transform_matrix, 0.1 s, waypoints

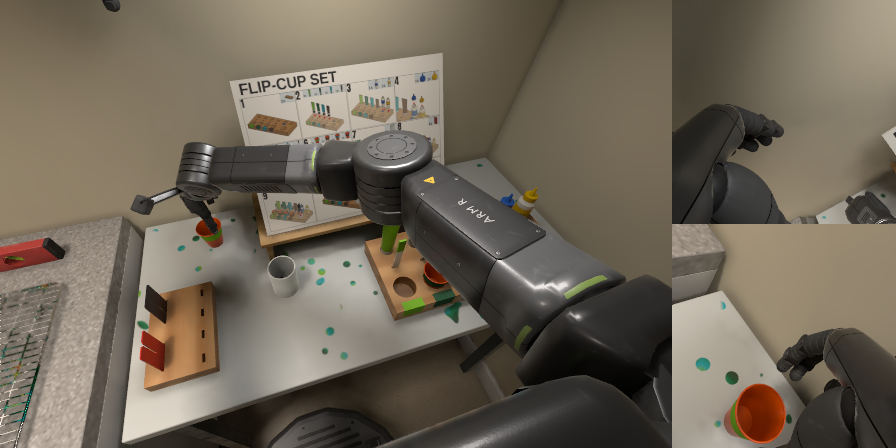R 586 125 93, 0 0 -100, 91 41 0, 70, tips 15 4 124, 24 89 125, 7 90 126, -10 40 66, -21 39 60. L 582 94 513, 0 0 -100, -100 0 0, 96, tips 15 12 123, 21 -106 124, 4 -106 125, -13 -107 122, -28 -104 102. Base. Head -17 50. Camera 72 -22 617, 61 -19 -77, -29 -96 0
right matrix: -0.406 0.914 -0.001 0.586 0.914 0.406 0.000 0.125 0.000 -0.001 -1.000 0.093; gripper: 0.070; thumb: 0.015 0.004 0.124; index: 0.024 0.089 0.125; middle: 0.007 0.090 0.126; ring: -0.010 0.040 0.066; little: -0.021 0.039 0.060
left matrix: 0.001 -1.000 -0.001 0.582 -1.000 -0.001 -0.001 0.094 0.001 0.001 -1.000 0.513; gripper: 0.096; thumb: 0.015 0.012 0.123; index: 0.021 -0.106 0.124; middle: 0.004 -0.106 0.125; ring: -0.013 -0.107 0.122; little: -0.028 -0.104 0.102
base: 0.000 0.000 0.000
head: -0.298 0.872

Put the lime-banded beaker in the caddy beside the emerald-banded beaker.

right matrix: -0.397 0.918 0.002 0.586 0.918 0.397 -0.001 0.125 -0.001 0.001 -1.000 0.089; thumb: 0.015 0.005 0.124; index: 0.024 0.090 0.125; ring: -0.010 0.040 0.065; little: -0.021 0.039 0.059
left matrix: 0.001 -1.000 -0.001 0.583 -1.000 -0.001 0.001 0.094 -0.001 0.001 -1.000 0.513
base: -0.001 0.000 0.000
head: -0.297 0.870
